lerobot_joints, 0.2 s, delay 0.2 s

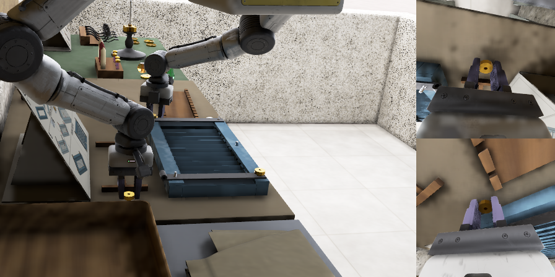R joints 42 3 -68 47 43 -69 -96, 529 -41 831, 0 0 -100, -65 -76 0, 24. L joints -4 57 -78 119 7 -62 60, 78 263 835, 0 0 -100, 35 94 0, 24. Torso joints 558. Base. Camera -943 767 1412, 77 -53 -36, -54 -84 9
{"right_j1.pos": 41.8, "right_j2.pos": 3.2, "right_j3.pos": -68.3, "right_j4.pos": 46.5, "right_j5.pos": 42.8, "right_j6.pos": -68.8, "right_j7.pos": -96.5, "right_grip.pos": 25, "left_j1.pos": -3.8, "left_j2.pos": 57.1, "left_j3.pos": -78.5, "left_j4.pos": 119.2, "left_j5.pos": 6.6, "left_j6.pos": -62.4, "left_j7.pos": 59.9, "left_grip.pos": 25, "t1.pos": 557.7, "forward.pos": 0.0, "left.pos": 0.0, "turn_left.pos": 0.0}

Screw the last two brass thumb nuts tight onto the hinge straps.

{"right_j1.pos": 40.6, "right_j2.pos": 17.3, "right_j3.pos": -68.0, "right_j4.pos": 75.3, "right_j5.pos": 44.2, "right_j6.pos": -81.4, "right_j7.pos": -92.7, "right_grip.pos": 0, "left_j1.pos": -7.3, "left_j2.pos": 57.8, "left_j3.pos": -73.8, "left_j4.pos": 132.2, "left_j5.pos": 6.4, "left_j6.pos": -74.4, "left_j7.pos": 77.5, "left_grip.pos": 0, "t1.pos": 557.7, "forward.pos": 0.2, "left.pos": 0.0, "turn_left.pos": 0.0}
